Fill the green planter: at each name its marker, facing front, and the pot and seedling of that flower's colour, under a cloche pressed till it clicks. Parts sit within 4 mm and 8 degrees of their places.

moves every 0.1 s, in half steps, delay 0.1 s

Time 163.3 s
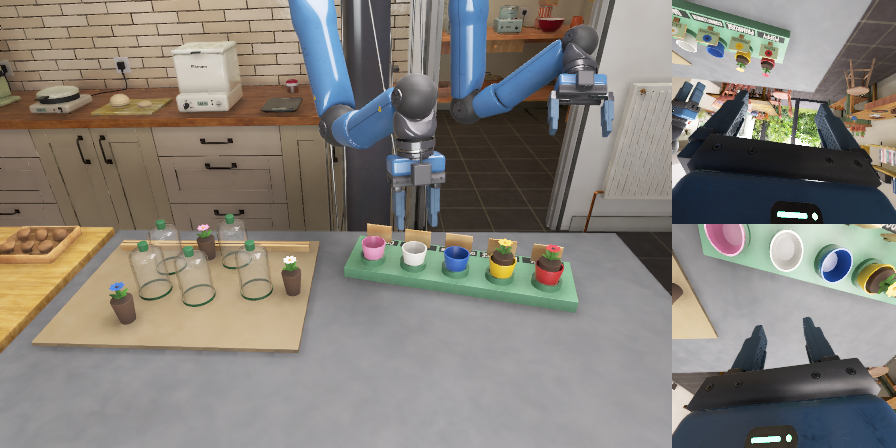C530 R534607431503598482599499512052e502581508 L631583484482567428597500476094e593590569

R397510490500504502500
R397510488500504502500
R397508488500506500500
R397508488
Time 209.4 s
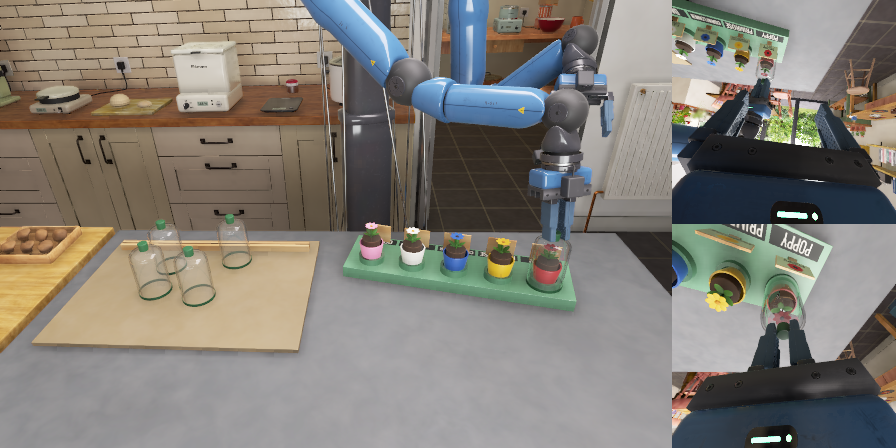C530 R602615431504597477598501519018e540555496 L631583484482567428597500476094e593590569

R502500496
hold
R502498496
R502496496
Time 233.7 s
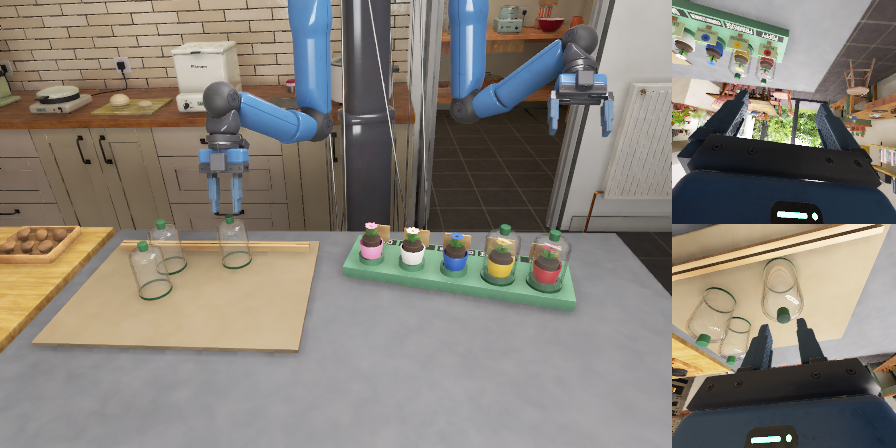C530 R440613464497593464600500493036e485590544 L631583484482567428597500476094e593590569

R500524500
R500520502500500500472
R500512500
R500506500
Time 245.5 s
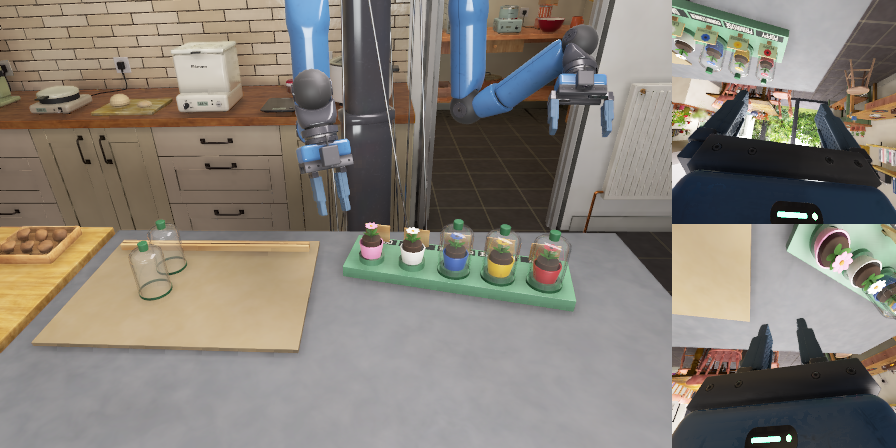C530 R496603441515591462594499534036e485590532 L631583484482567428597500476094e593590569

R391508497498506502500
R391508497498506502500
R389508495498506500500
R389510495498506500500
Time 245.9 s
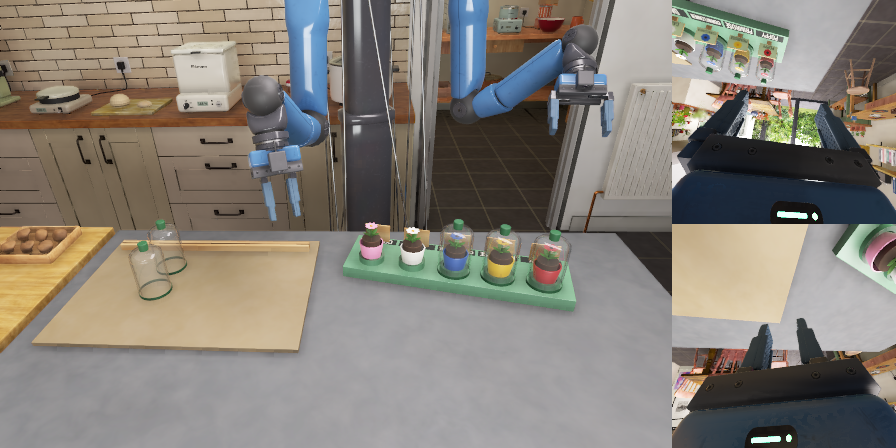C530 R471605441513591460595499530036e482589532 L631583484482567428597500476094e593590569

R391508497498506500500
R391508497498506502500
R389508497498506502500
R391508497498506500500
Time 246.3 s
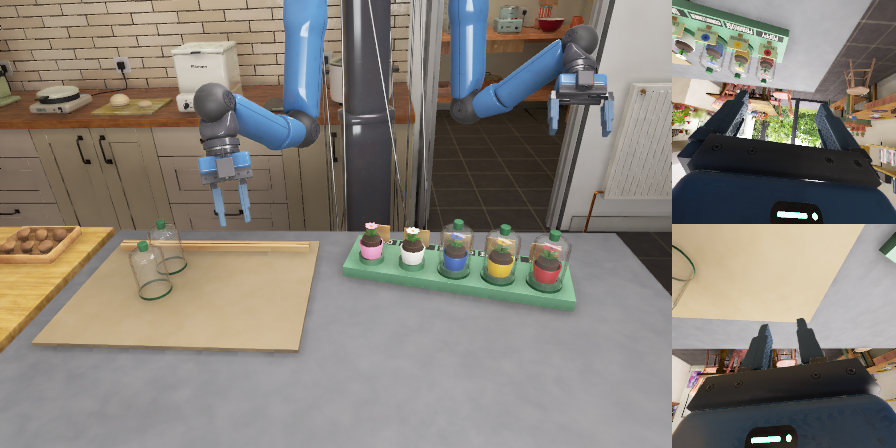C530 R447607440512590458596499526036e476588527 L631583484482567428597500476094e593590569

R391508497498506500500
R391508497498506500500
R395508496498506502500
R403508496
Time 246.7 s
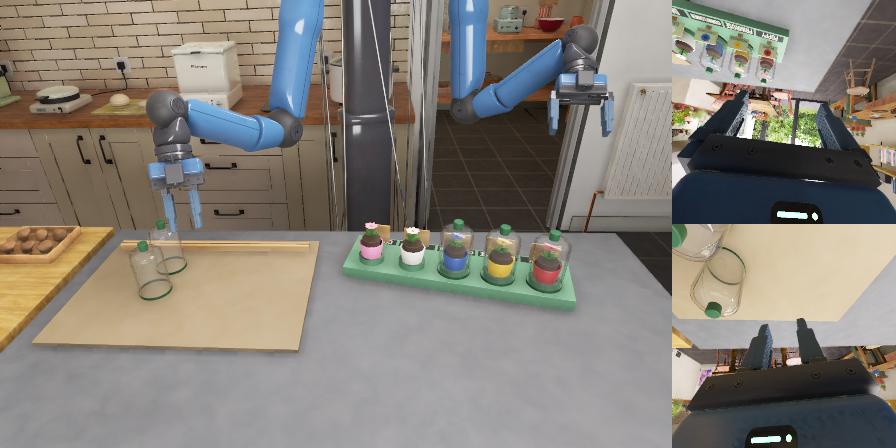C530 R423609439511589457597499523036e465585521 L631583484482567428597500476094e593590569

R420506498500504500500
R436504499
R460504499498504502500
R480502500
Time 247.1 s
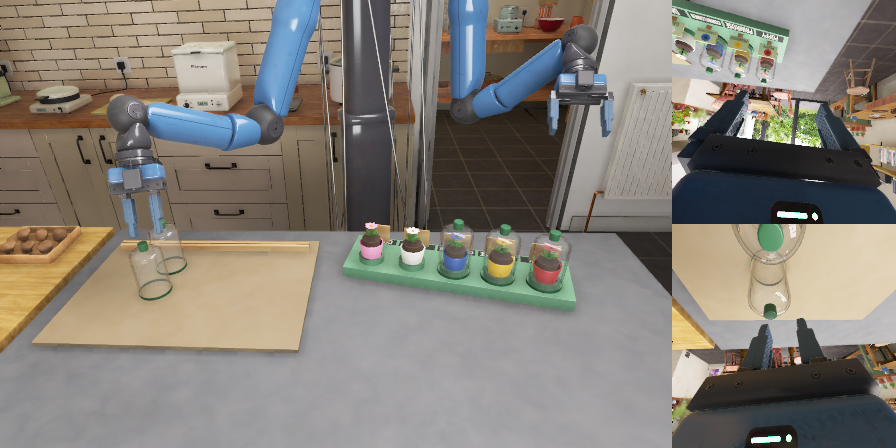C530 R404611438510589456598499520036e455581516 L630582484482567428597500476094e593590569

R492500501
R498498500500500500500
R500500500
hold
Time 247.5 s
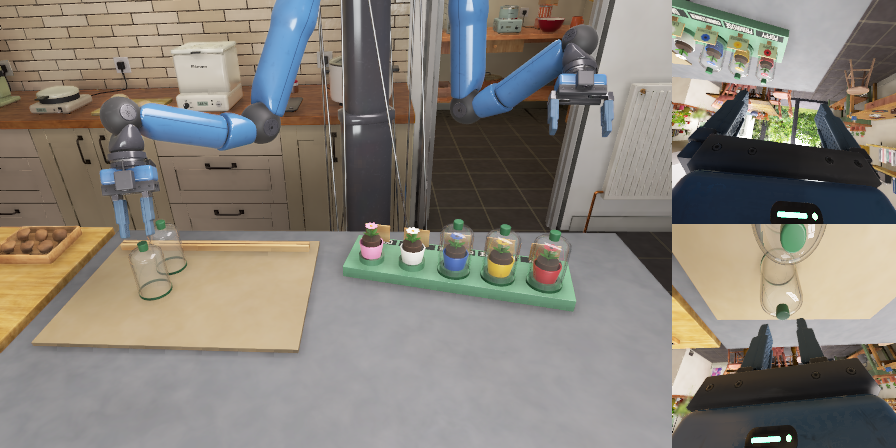C530 R401611438509589455598500519036e454580516 L631583484482567428597500476094e593590569

hold
hold
R502508500
R502516500
R502522500
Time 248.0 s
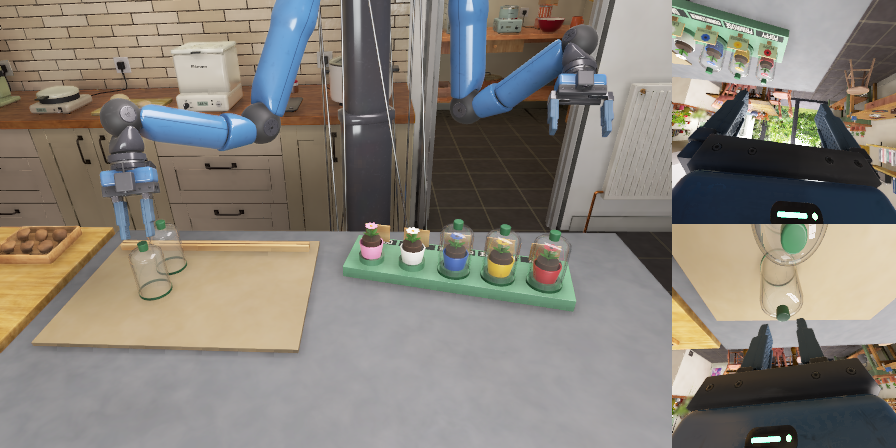C530 R402613438509589455598500519036e454580516 L631583484482567428597500476094e593590569

R500526498
R500526498
R500520500500500500472
R500512502
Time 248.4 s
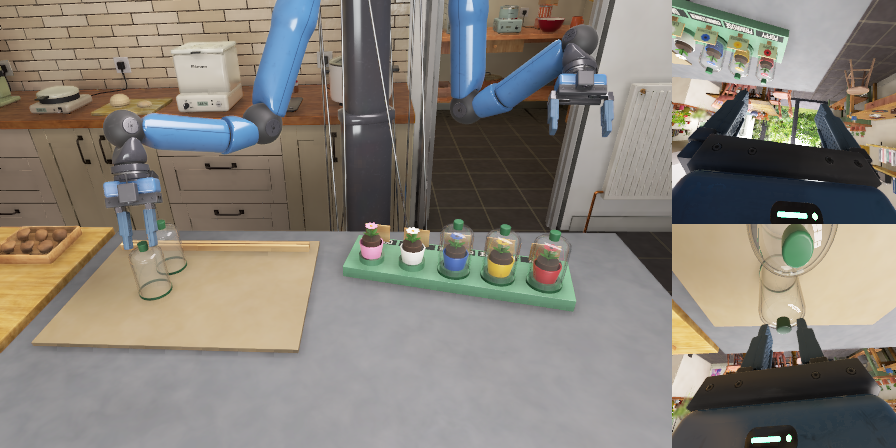C530 R402618438509589455598500519036e455581516 L631583484482567428597500476094e593590569

R500506502
hold
hold
hold
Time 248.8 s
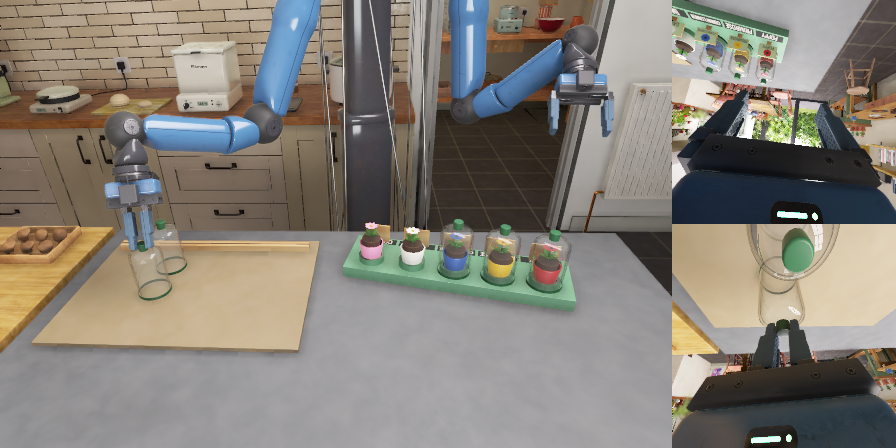C530 R402618438508589455598500519018e455581517 L631583484482567428597500476094e593590569

hold
hold
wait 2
R502500500
R506494500
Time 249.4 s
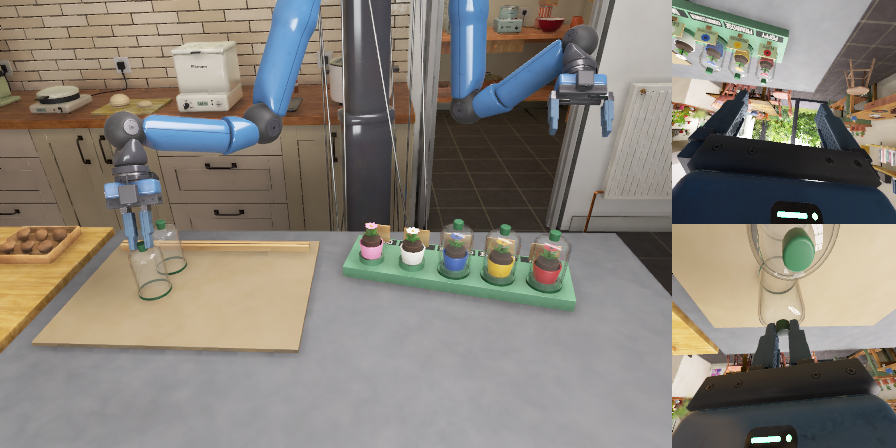C530 R402618438509589455598500519018e455581517 L631583484482567428597500476094e593590569

R518480501
R534470503500498500500
R557462506500496500500
R577460506500496500500
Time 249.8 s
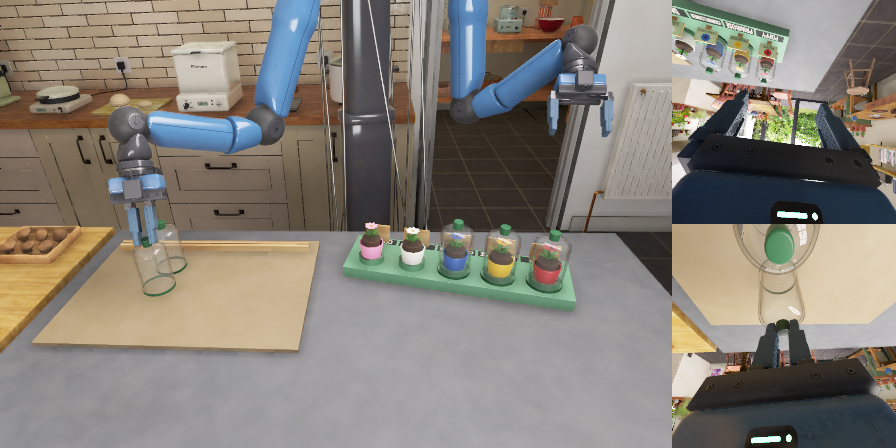C530 R406615438509589455598500519018e457582518 L630582484482567428597500476094e593590569

R591464509500494500500
R601470508500494498500
R605474508500494498500
R607474508500494500500
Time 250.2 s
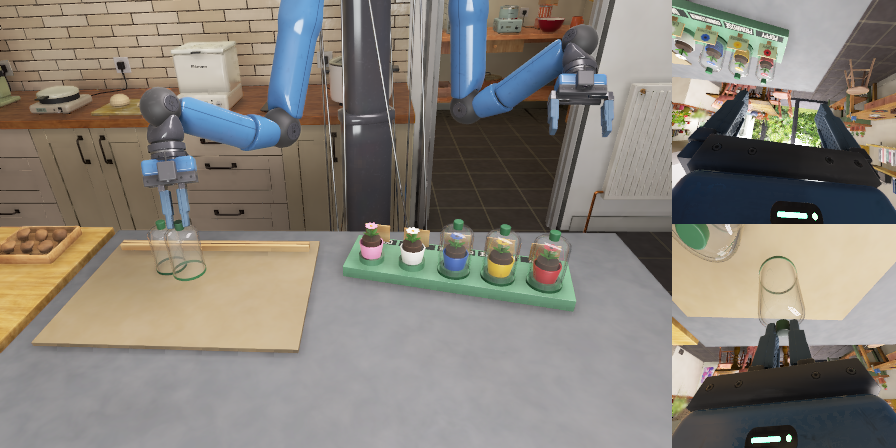C530 R425607440510589456597500523018e467586522 L631583484482567428597500476094e593590569

R607474510500494500500
R607474510500492498500
R607474508500492498500
R607474508500494498500
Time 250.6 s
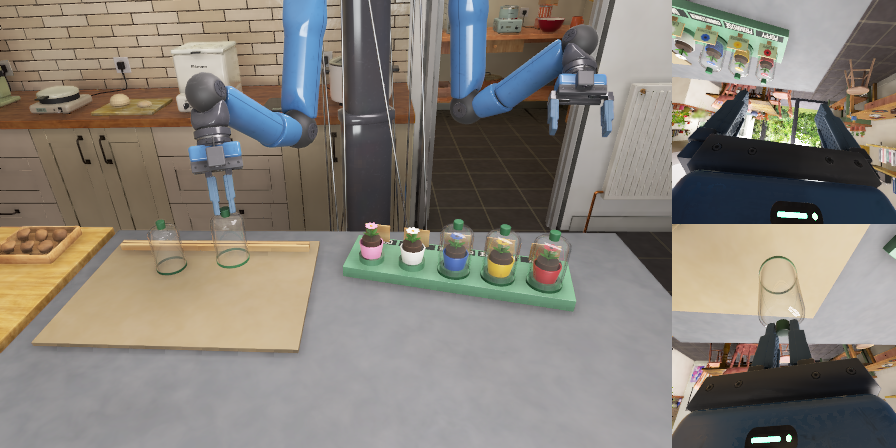C530 R448601442512589456596501527018e476588528 L631583484482567428597500476094e593590569

R607474508500494498500
R609476509500494498500
R607474508500494500500
R607474508498492500500
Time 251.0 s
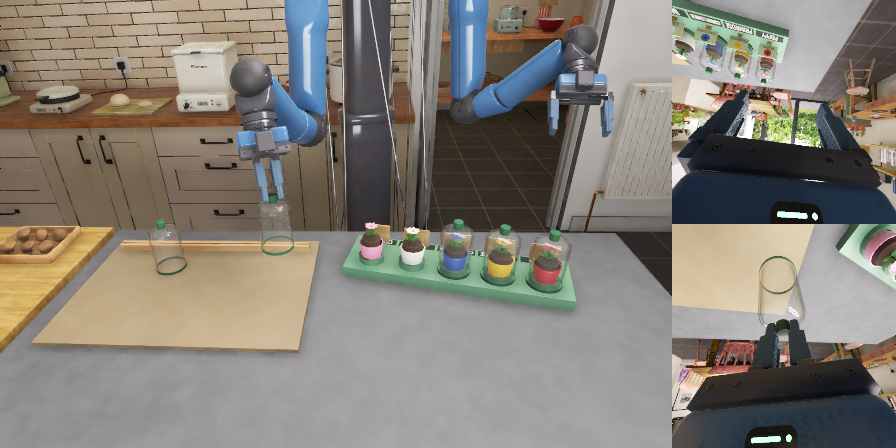C530 R472596444514589457595500531018e482589532 L631583484482567428597500476094e593590569

R607474508494492498500
R607474506492494497500
R609478505492494497500
R609482507494494496500
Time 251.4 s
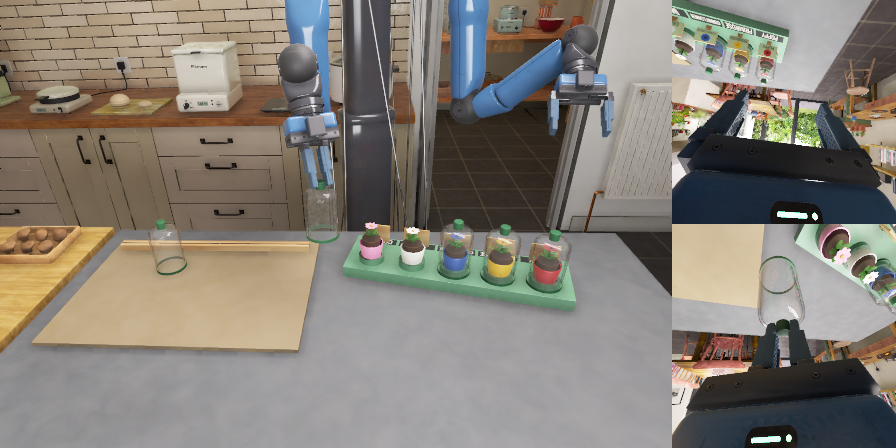C530 R496590445516587454593502536018e485590534 L631583484482567428597500476094e593590569

R609488507498492496500
R609494507502492498500
R603502508504494500500
R595508508506494500500
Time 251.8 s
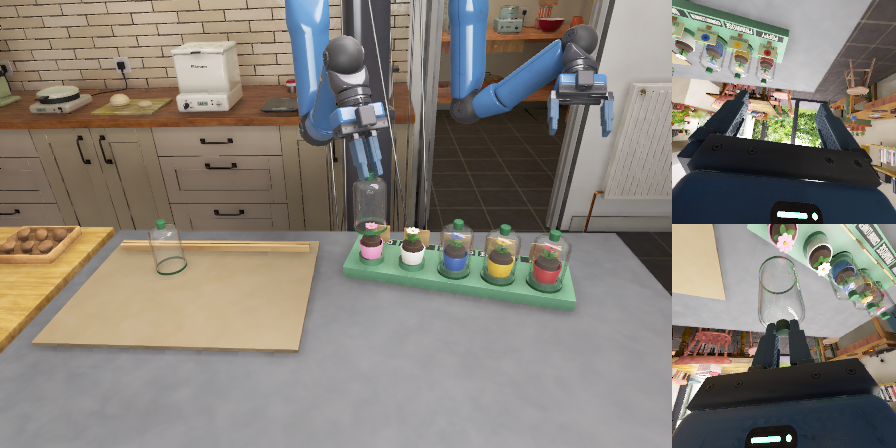C530 R520587447520586453592501540018e489589532 L631582484482567428597500476094e593590569

R579510508506496502500
R557510508506496502500
R536510503
R518508501502498500500
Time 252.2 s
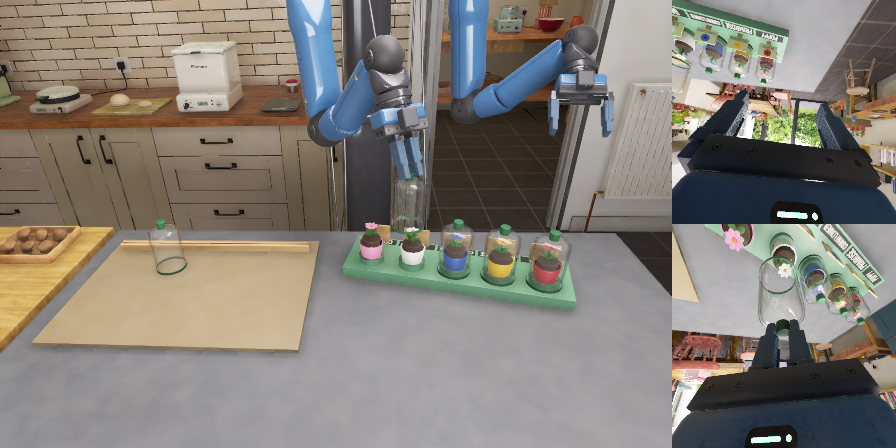C530 R537590449520588458590500543018e494588527 L631583484482567428597500476094e593590569

R506502502
hold
hold
hold
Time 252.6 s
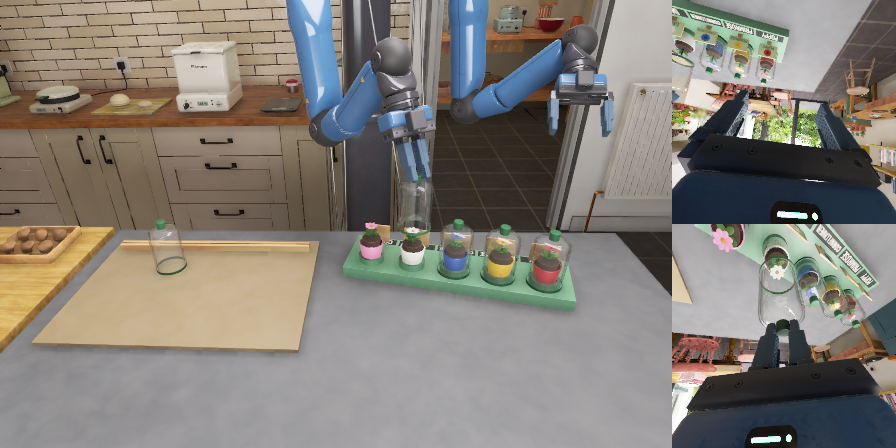C530 R540591449520589459590500544018e495588527 L631583484482567428597500476094e593590569

hold
R500508502
R498518504
R498528504
R500536502
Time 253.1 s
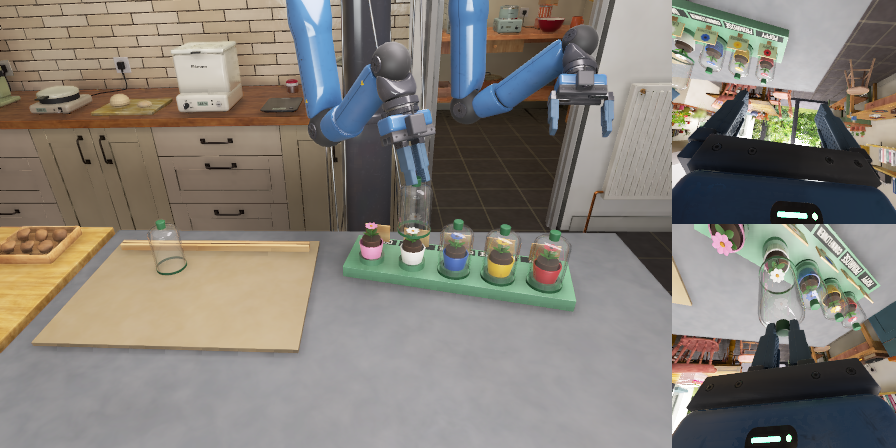C530 R540594450520589459590500544018e494588528 L631583484482567428597500476094e593590569

R500544502498500498500
R500550502
R500548500
R500544500
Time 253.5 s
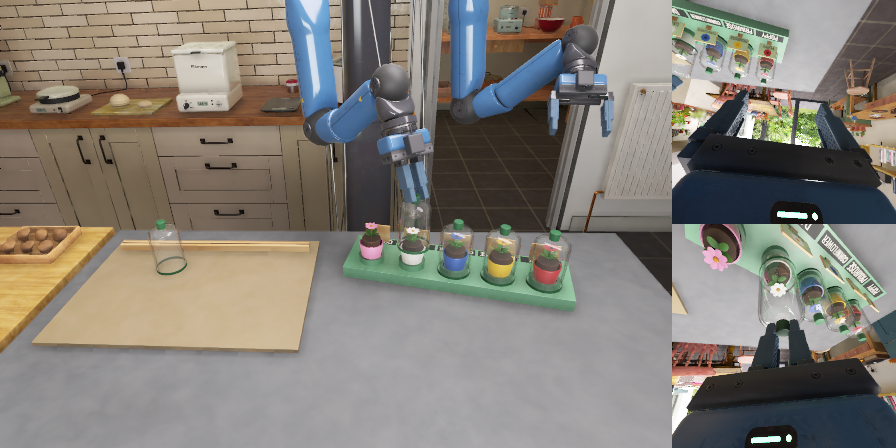C530 R540604450521588458590500544018e491589534 L631583484482567428597500476094e593590569

R498534500
R498526502
R500522500
R500518500
